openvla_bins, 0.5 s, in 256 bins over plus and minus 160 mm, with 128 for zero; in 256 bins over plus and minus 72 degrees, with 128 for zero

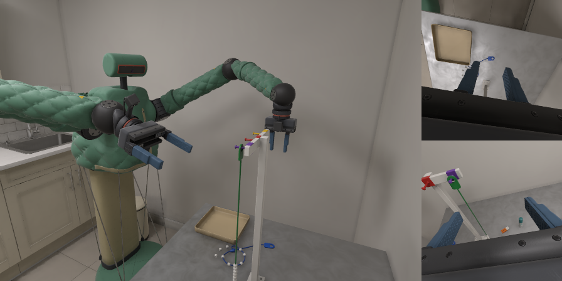R -87 33 558, 84 45 -31, -45 25 -86, 110. L 269 30 949, 0 96 28, 87 14 -47, 42. Camera 657, 1 -96 -28

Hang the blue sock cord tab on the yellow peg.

128 128 128 128 128 128 254 116 209 121 128 67 111 97
